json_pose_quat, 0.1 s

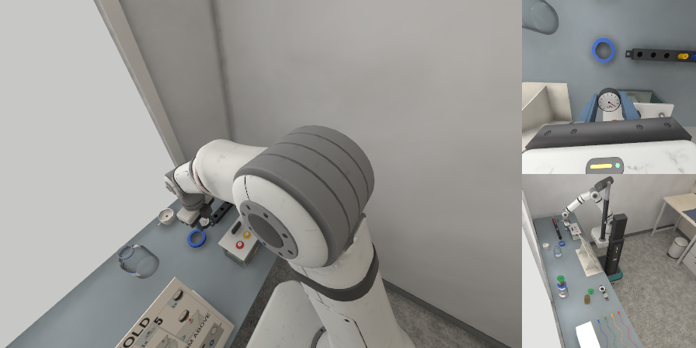R 138 523 200, 1 0 -100, 99 14 1, 39. Base. Head 33 46. Camera -9 194 755, 59 37 -72, 54 -84 0
{"arm": {"position": [0.138, 0.523, 0.200], "rotation": [0.000, 0.655, 0.756, 0.003], "gripper": 0.039}, "base": [0.000, 0.000, 0.000], "head": [0.567, 0.804]}

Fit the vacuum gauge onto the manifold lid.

{"arm": {"position": [0.187, 0.497, 0.197], "rotation": [0.000, 0.640, 0.769, 0.003], "gripper": 0.037}}
